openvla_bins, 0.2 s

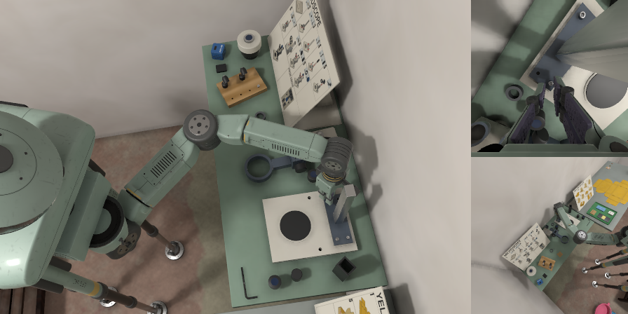R 284 115 1277, 11 49 86, -71 65 -28, 15. Base. Camera 1295, -10 -42 -90

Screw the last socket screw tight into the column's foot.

121 111 116 127 125 120 72 128 128 128
